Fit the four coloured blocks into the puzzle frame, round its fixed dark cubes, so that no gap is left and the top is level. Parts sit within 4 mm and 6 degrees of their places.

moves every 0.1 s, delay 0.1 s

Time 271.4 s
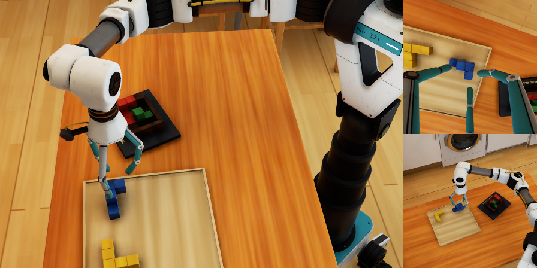C548 R449741433500600500514500599061t500444700i523514699m475514699e470684519

R501522500
R502520500
R502515500
R502509500
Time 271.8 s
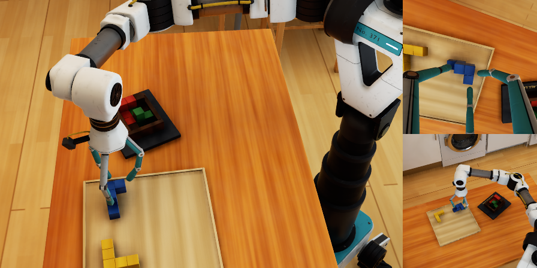C548 R449748433500600500514500599061t500444700i523514699m475514699e470687519

hold
hold
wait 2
Rt500509500i490494500m506497500
hold
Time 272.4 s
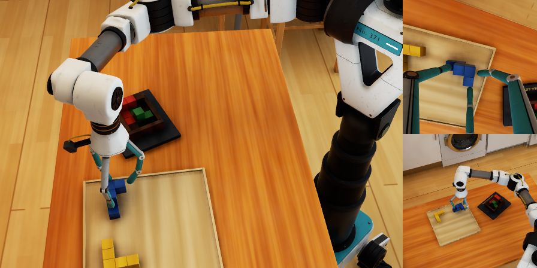C548 R449749433500600500514500599061t500445700i523513699m475514699e471688519

Rm505497500
Ri496498500
Rt500504499i495496499m502498500
Rt500506499i493494499m504497500
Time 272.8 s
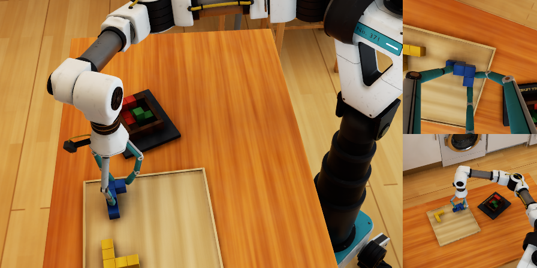C548 R449749433500600500514500599047t500452700i515510700m479512700e471688519

Rt500507499i492493498m505497499
Rt500508499i491491497m506496498
Ri491490495m507496497
Rt500509500i490489494m508496497
